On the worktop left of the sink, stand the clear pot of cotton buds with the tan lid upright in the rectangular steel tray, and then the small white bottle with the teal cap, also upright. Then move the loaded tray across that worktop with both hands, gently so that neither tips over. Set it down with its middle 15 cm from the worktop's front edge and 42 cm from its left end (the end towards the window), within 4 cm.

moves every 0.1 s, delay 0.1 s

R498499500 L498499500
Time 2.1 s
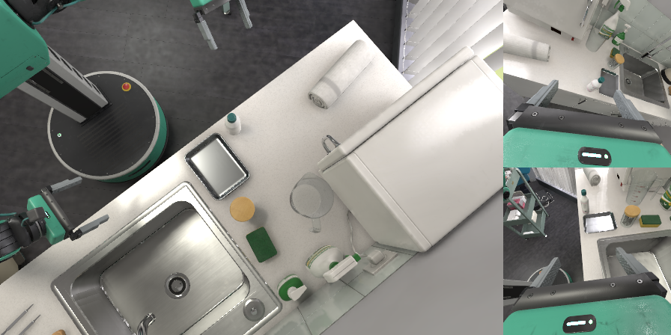C582 R401728260560566545563495422110e297751230 L487723365537563432427475437110e431759451

L498501494
L498505485501500500500
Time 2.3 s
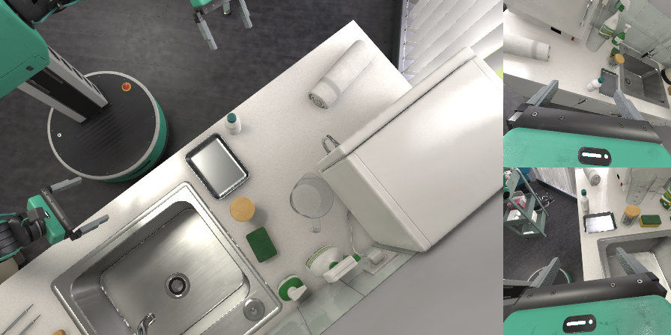C582 R401728260560566545563495422110e297751230 L487723364537563432427474437110e431759451

L499509473503500499500
L499514463504500499500
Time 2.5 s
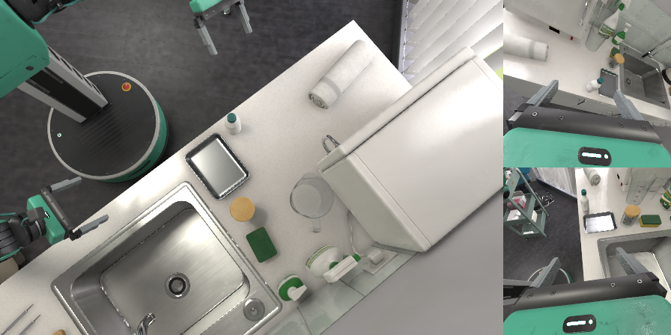C582 R401728260560566545563495422110e297751230 L487725360537563432427475436110e432758451

L498517455504500499500
L498518450504501500500
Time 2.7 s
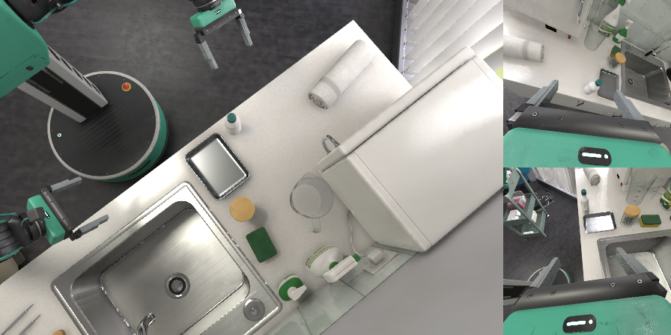C582 R401728260560566545563495422110e297751230 L487728352538565434427478436110e435754451

L498517452504501500500
L498516457504500499500
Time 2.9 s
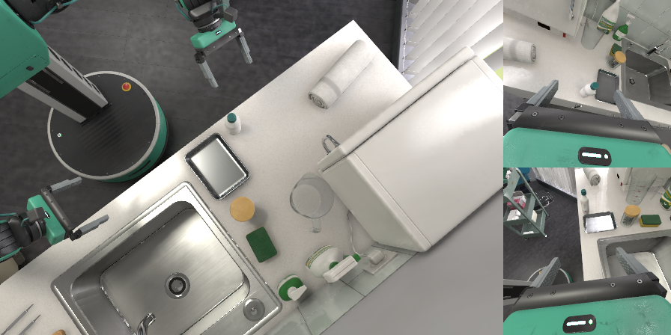C582 R401728260560566545563495422110e297751230 L487732341537568436426480435110e440747451

L497514461504500499500
L497512468e522447490
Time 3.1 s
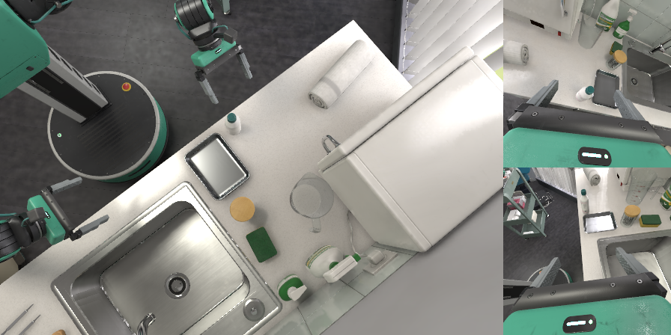C582 R401728260560566545563495422110e297751230 L486736332538569439426482435110e445737450

L499510476502500500500e516482483
L499509478502500500500e513521470
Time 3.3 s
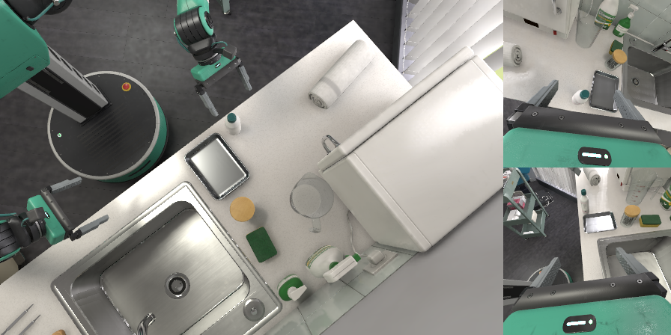C582 R401728260560566545563495422110e297751230 L486739326538571440426484434110e450725448

L499508476502501499500e511537463
L499512469503501499500e511541454
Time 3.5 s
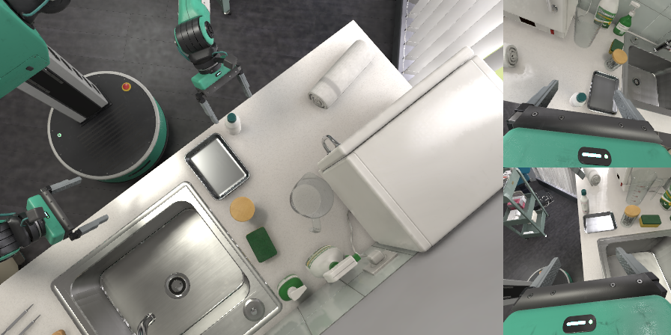C582 R401728260560566545563495422110e297751230 L486741321538572441426485434110e453728443

L499516459504500500500e512538443
L498518450504500500500e512531437
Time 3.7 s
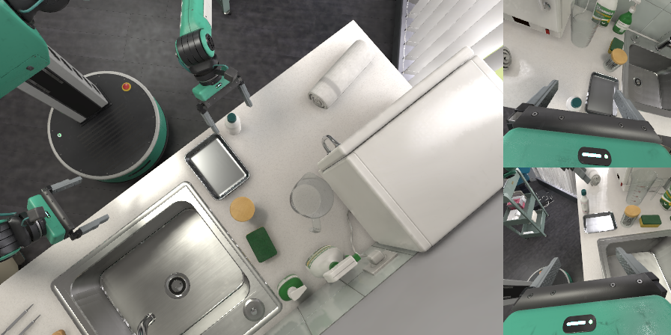C582 R401728260560566545563495422110e297751230 L487744314538573443426487434110e455736434

R498499500 L497519448504500499500
L498519449505500499500
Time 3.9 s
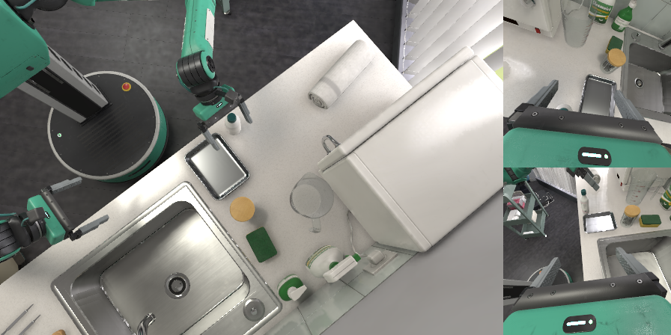C582 R401728260560566545563495422110e297751230 L487748303538575445426489434110e457743421

L498519450505500499500
L498519450505500499500
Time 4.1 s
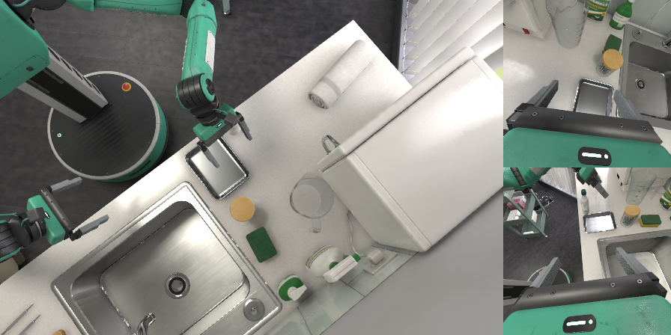C582 R401728260560566545563495422110e297751230 L487753292538577448426492434110e459748408

L498520450504500499500
L499519452504500499500
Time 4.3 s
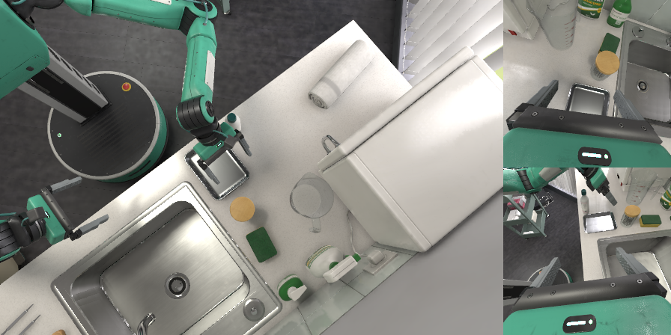C582 R401728260560566545563495422110e297751230 L486757281539578451426495433110e458751396

L499517456504500499500
L499514465503500500500
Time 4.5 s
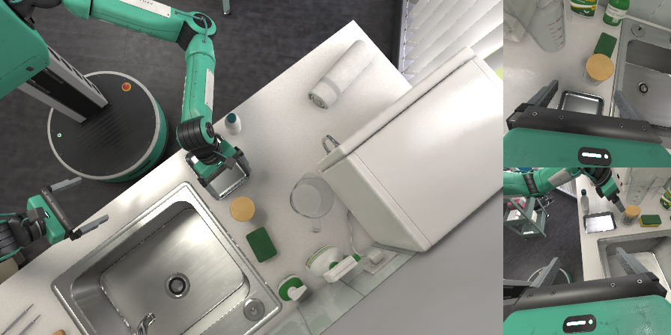C582 R401728260560566545563495422110e297751230 L486761271539580454425498433110e457752385

L499510475502500500500
L499506486
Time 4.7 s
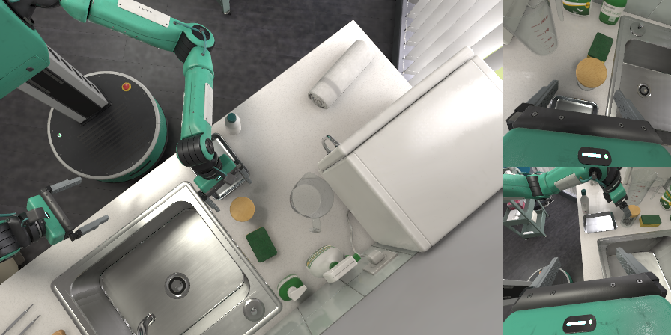C582 R401728260560566545563496422110e297751230 L486764264539581456425500433110e456752376

R499499501
hold
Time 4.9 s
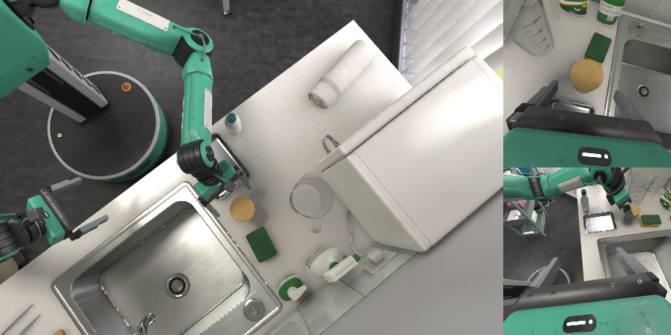C582 R401728260560566545563495422110e297751230 L486765261539581456425500434110e455752373

hold
hold
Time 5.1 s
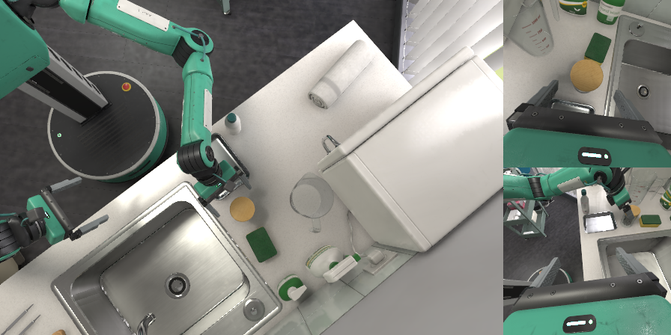C582 R401728260560566545563495422110e297751230 L486765261539581456425500433110e455753373

hold
hold
L499498501
hold
L498498501
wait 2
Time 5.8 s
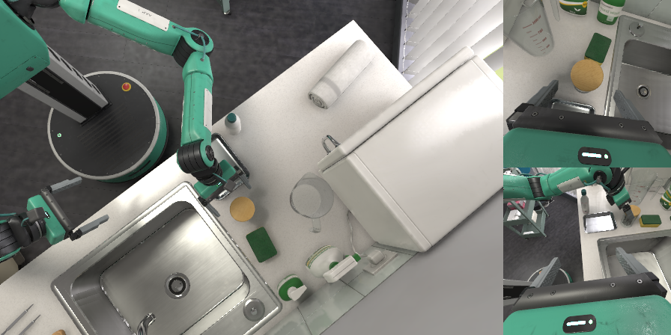C582 R401728260560566545563495422110e297751230 L486765261539581456425500433110e455753373

L503507496500500500488
L508516492
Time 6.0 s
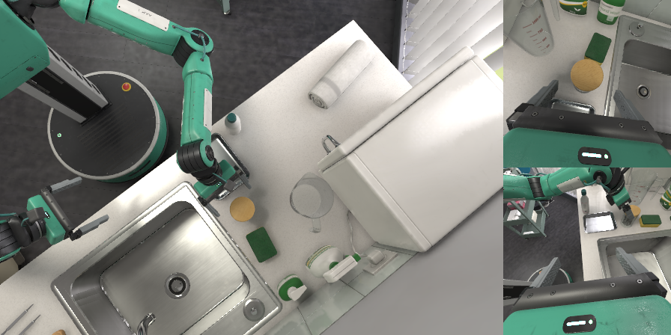C582 R401728260560566545563495422110e297751230 L486765261539581456425500433110e455753373

L512523488
L513526486
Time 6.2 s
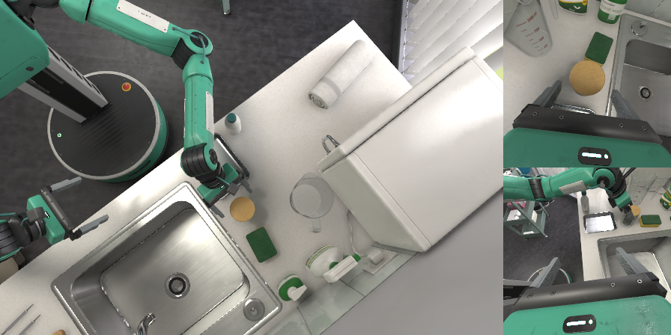C582 R401728260560566545563495422110e297751230 L489770259539581456425500433098e455753372

L511523487
L508517491
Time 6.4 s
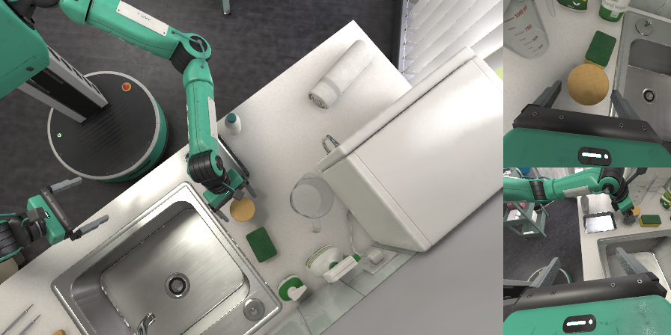C582 R401728260560566545563495422110e297751230 L491776256539581456425500433098e453754369

L506512493
L505510494
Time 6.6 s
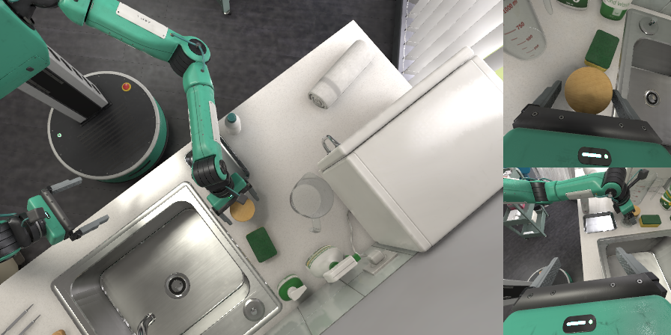C582 R401728260560566545563495422110e297751230 L493779254539581456425500433098e452755368

L503506497
hold
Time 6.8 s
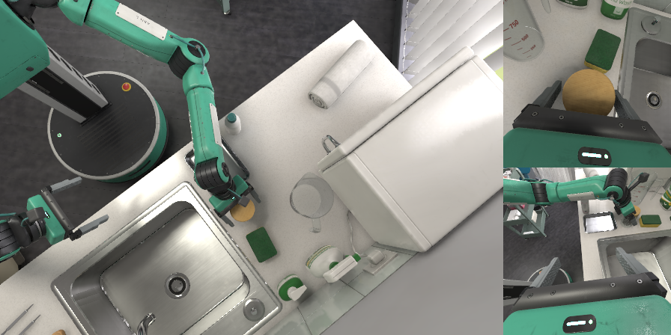C582 R401728260560566545563495422110e297751230 L495781253539581456425500433098e452755366

hold
L498498501500500500471
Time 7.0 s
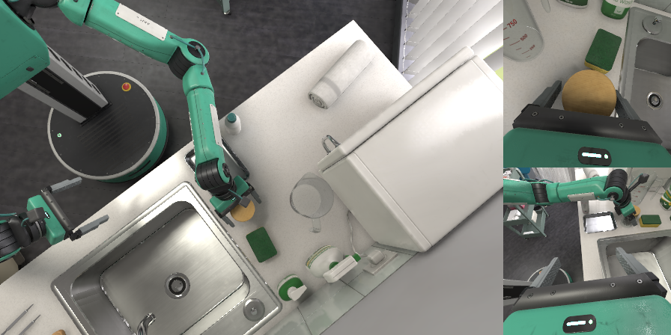C582 R401728260560566545563495422110e297751230 L495782253539581456425500433098e452755366

hold
hold
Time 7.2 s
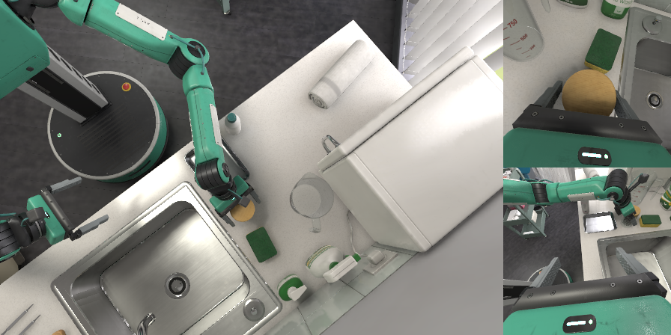C582 R401728260560566545563495422110e297751230 L495782253539581456425500433083e452756366

hold
L499499500500500500495
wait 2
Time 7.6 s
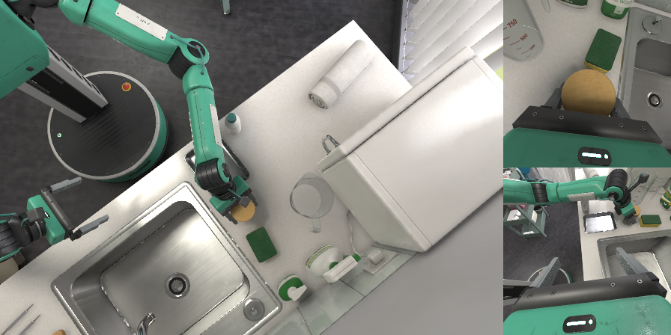C582 R401728260560566545563495422110e297751230 L495782253539581456425500433072e452755366

L499493501
L499486501
L499480500
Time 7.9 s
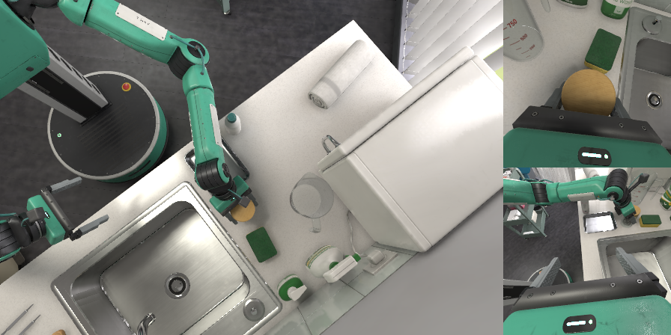C582 R401728260560566545563495422110e297751230 L495781253539581456425500433072e452755366

L498478501
L499481501
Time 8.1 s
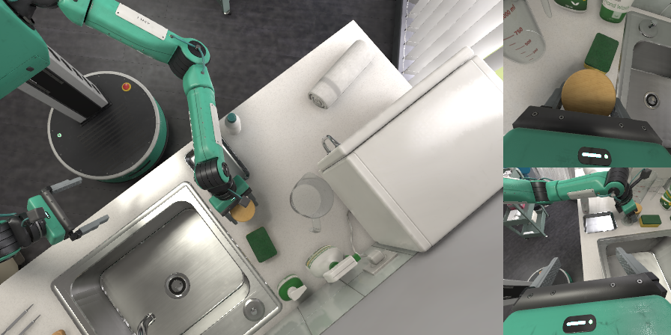C582 R401728260560566545563496422110e297751230 L495777253539581456425500433072e452754365

L499485501
L499492501
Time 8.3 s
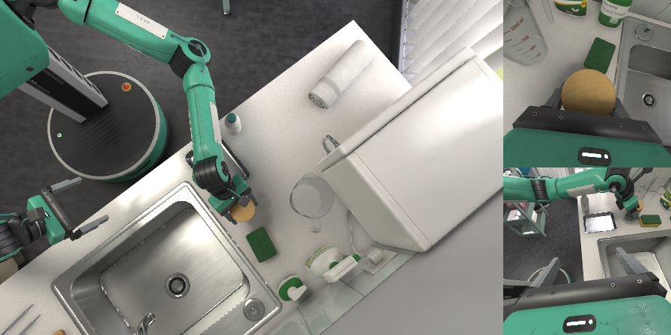C582 R401728260560566545563495422110e297751230 L495773253539581456425500433072e453752365

hold
hold
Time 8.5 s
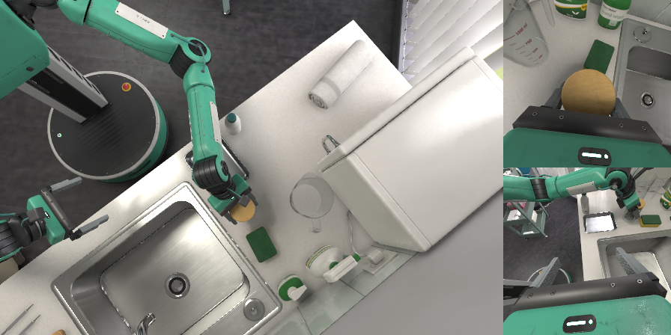C582 R401728260560566545563495422110e297751230 L495772253539581456425500433072e454751365

L495498508
L489498517
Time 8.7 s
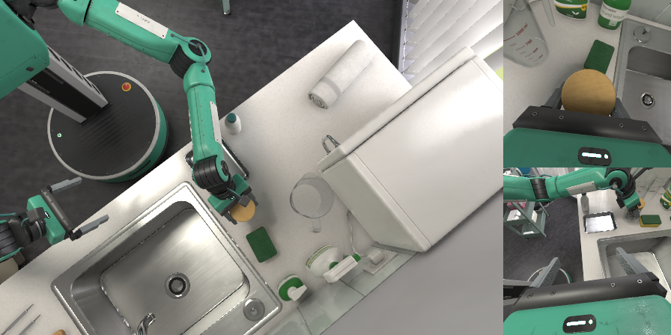C582 R401728260560566545563495422110e297751230 L495772253539581456425500433072e454751365

L484499527500499499500
L480499534500498500500
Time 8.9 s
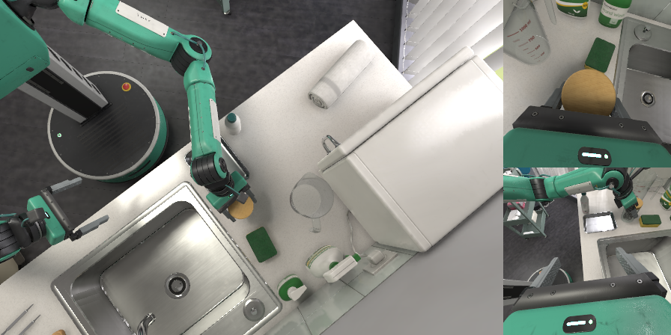C582 R401728260560566545563496422110e297751230 L493772256539581456425500433072e454752368

L477499538500498500500
L477499539500498500500e500509533
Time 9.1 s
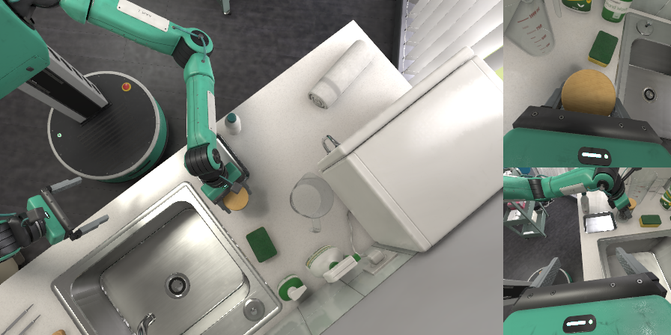C582 R401728260560566545563495422110e297751230 L489772263540581456426500432072e455754375

L479501536
L482504530500498501500
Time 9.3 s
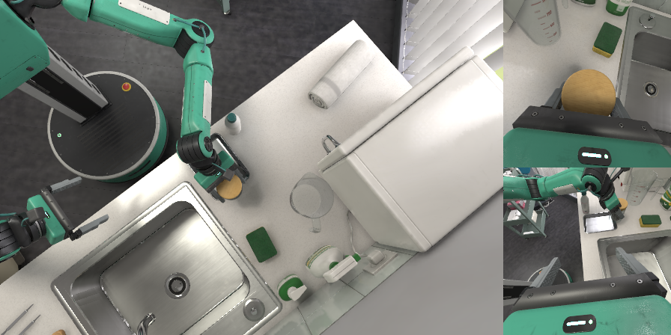C582 R401728260560566545563495422110e297751230 L484771271541580457427500431072e455756383

L488511519
L494517509
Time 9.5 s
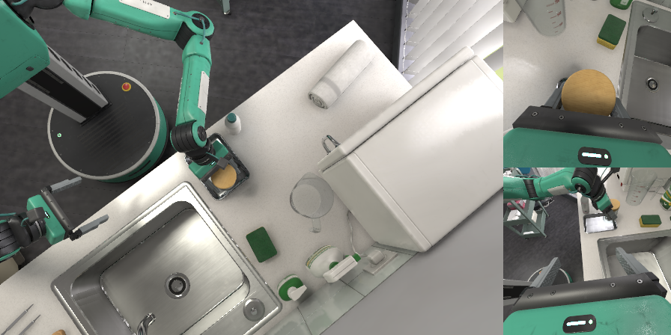C582 R401728260560566545563495422110e297751230 L480772278541581457428500431072e455757389

L497516502
L498511501
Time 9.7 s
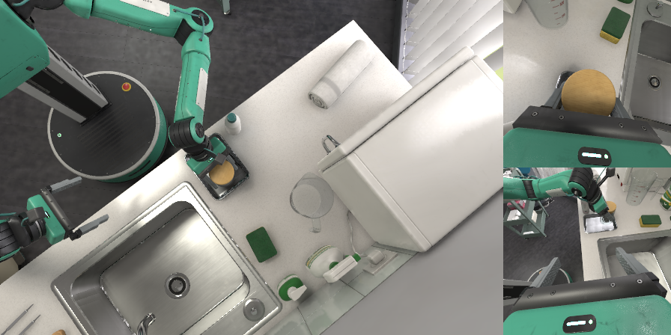C582 R401728260560566545563495422110e297751230 L479776280541581457428499430072e454758392

L498507500
L498507500
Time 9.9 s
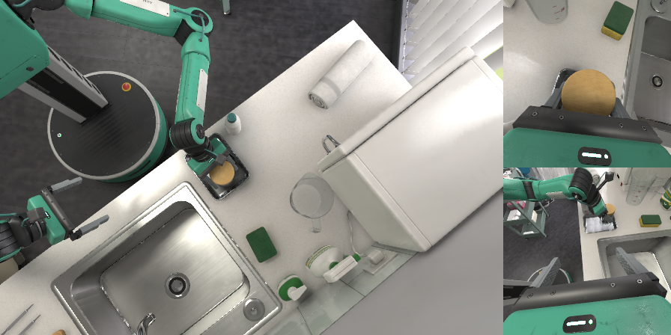C582 R401728260560566545563496422110e297751230 L479779280541581458429499430072e454759393

hold
L499501501500500499522
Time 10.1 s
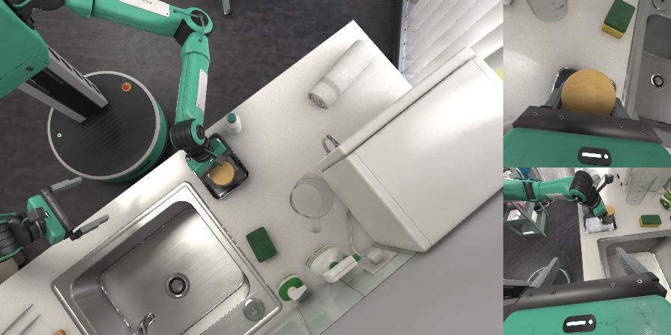C582 R401728260560566545563495422110e297751230 L479781280541581458429499430072e453760393

hold
L499499500500500500500
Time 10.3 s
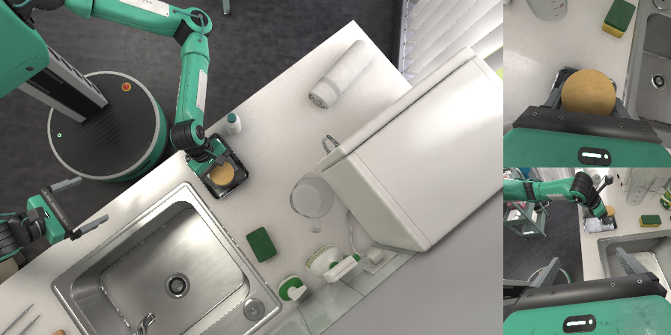C582 R401728260560566545563495422110e297751230 L479781280541581458428500430085e453760393

hold
hold
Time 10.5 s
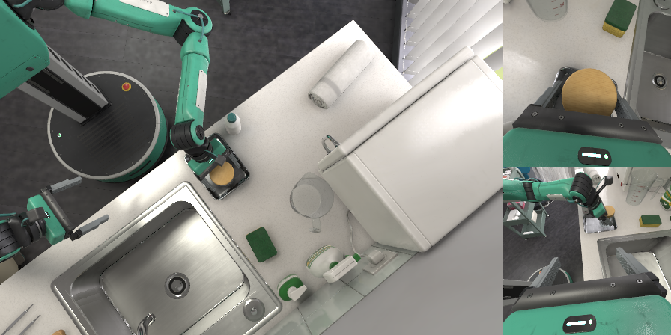C582 R401728260560566545563495422110e297751230 L479781280541581458428500430094e453760393

hold
L495491505
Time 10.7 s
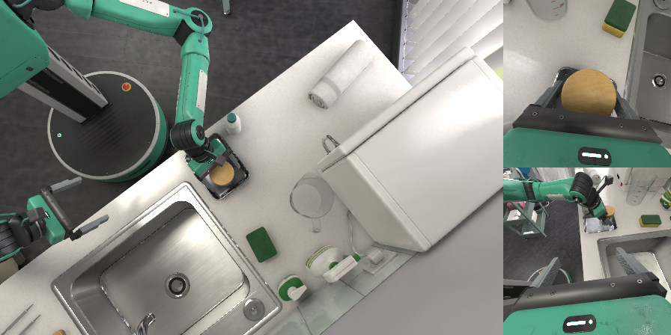C582 R401728260560566545563495422110e297751230 L479781280541581458428500430094e453760393

L490482510
L485471515
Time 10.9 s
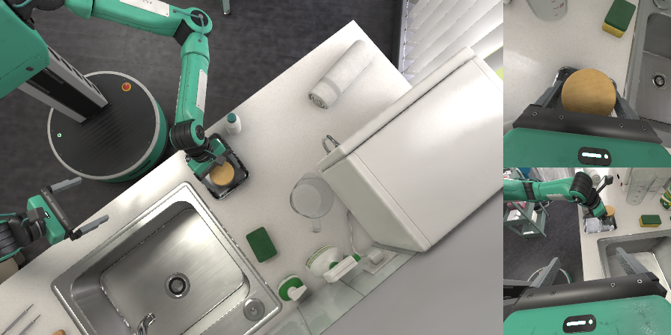C582 R401728260560566545563496422110e297751230 L479780280541581458428500430094e453760393

L481463519500500500494
L480458522
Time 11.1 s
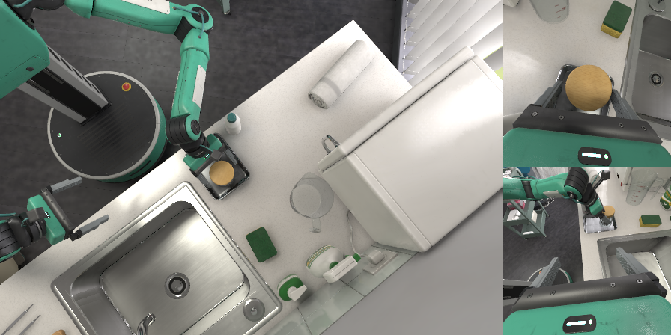C582 R401728260560566545563496422110e297751230 L476775283541581458428500430094e454758395

L480456524501498500500
L481455526501496500500
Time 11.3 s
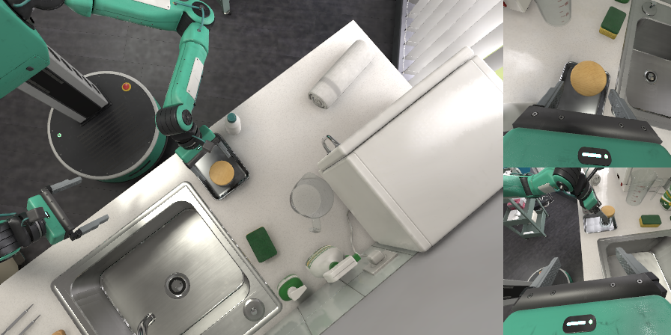C582 R401728260560566545563495422110e297751230 L472766288541581458428500430088e456755397

L483458529500496500500
L491468538500495500500
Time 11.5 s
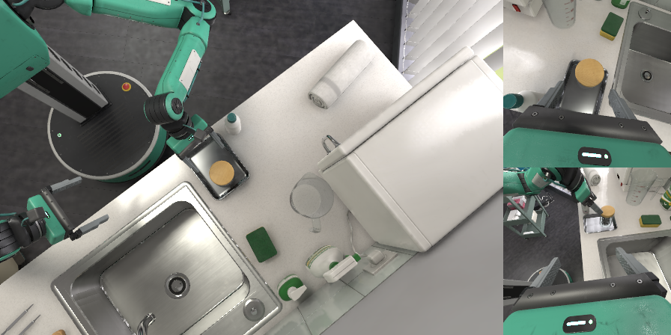C582 R401728260560566545563495422110e297751230 L468757293543581459430500428088e458752398

L500481547500494500500
L509498551500494501500
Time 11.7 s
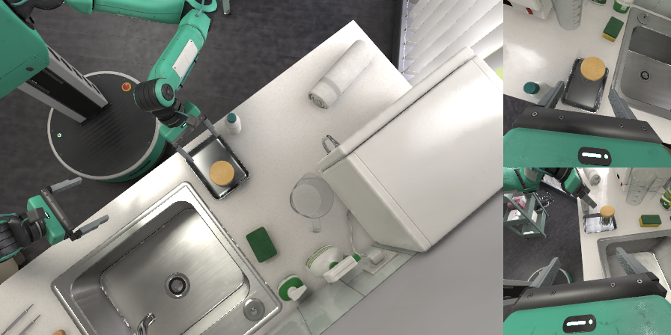C582 R401728260560566545563496422110e297751230 L466749300544580460433500426088e459749402

L515510549500495501500
L517515546501496500500
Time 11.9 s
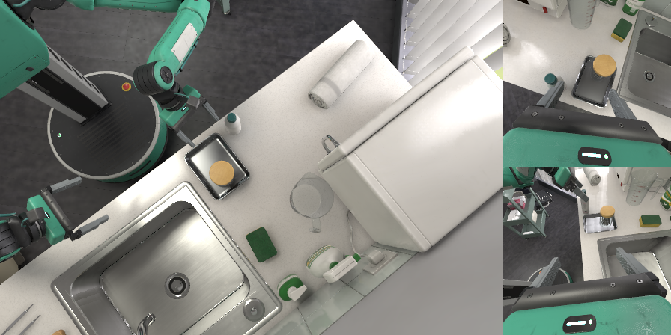C582 R401728260560566545563495422110e297751230 L468748311545581462436499423088e458746414

L514514540501496500500
L510510530501497500500
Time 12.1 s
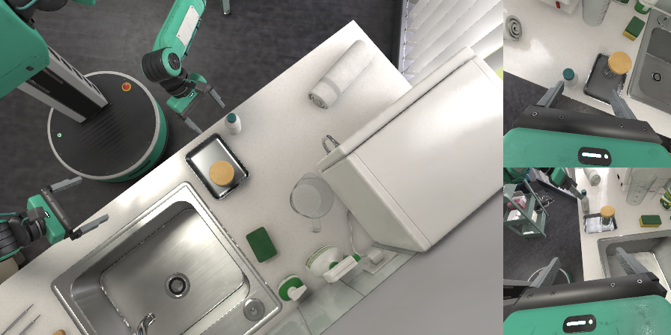C582 R401728260560566545563495422110e297751230 L472752321546581463438500421088e456741427

L506506520500498500500
L502503510
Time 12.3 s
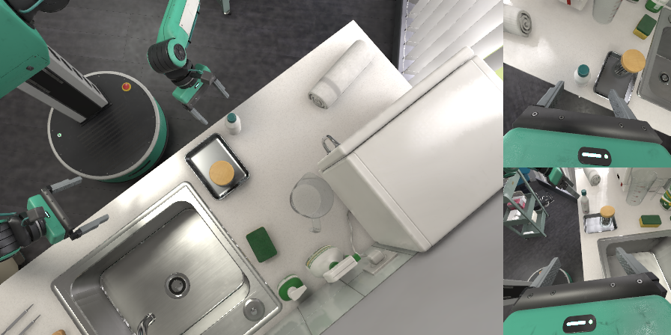C582 R401728260560566545563495422110e297751230 L474754328547581465440500420088e454735436

L500500504
hold
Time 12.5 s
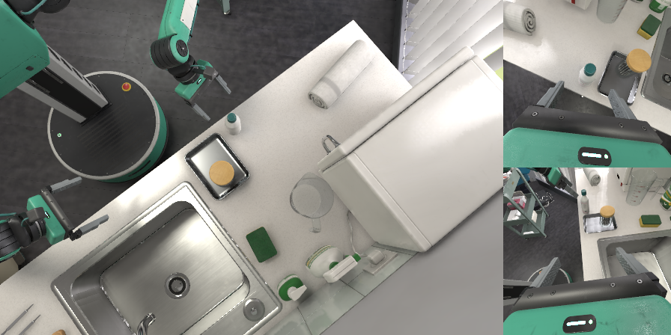C582 R401728260560566545563495422110e297751230 L475755330547581465441499419088e454731440

hold
L503506497500500499484
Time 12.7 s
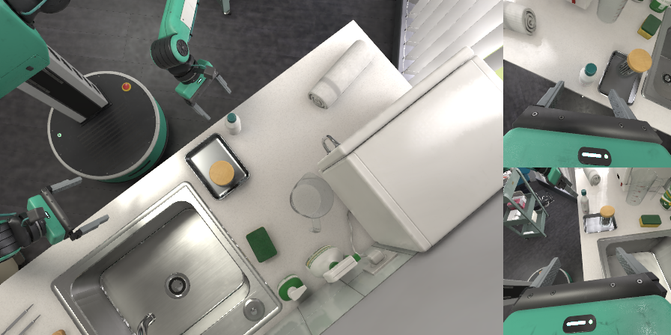C582 R401728260560566545563496422110e297751230 L475755330547581465441500419088e454731440

L508514493
L512523489
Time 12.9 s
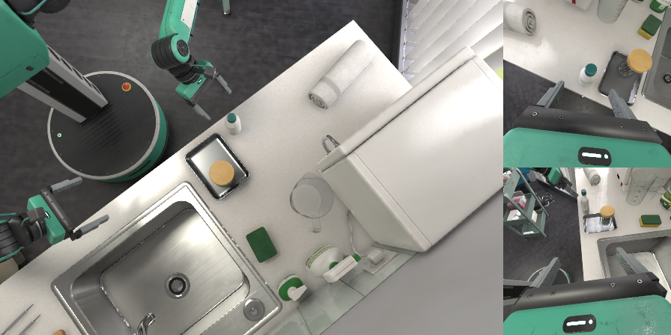C582 R401728260560566545563495422110e297751230 L476756330548581465441500419085e453732440

L516528486
L515529486
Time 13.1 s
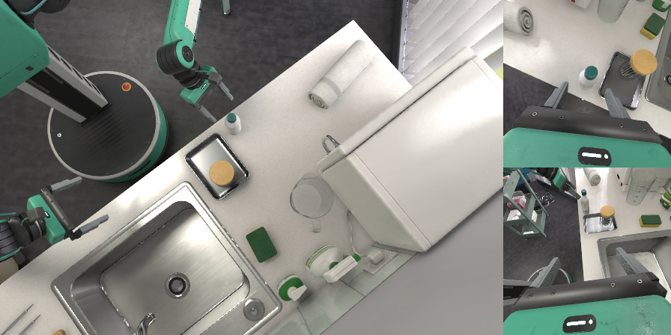C582 R401728260560566545563495422110e297751230 L478761328548581465441500419072e453736438

L513524488
L510519491
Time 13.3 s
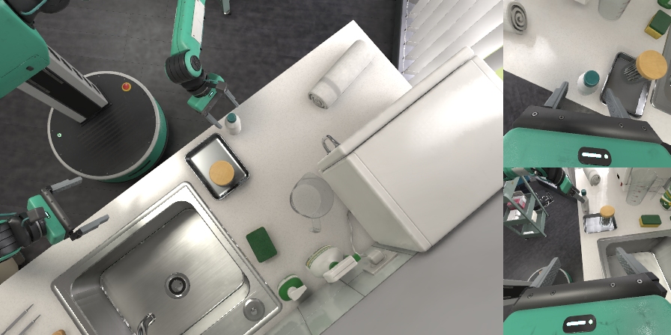C582 R401728260560566545563495422110e297751230 L482768324547581465441500419072e453740435

L508514494
L506512495
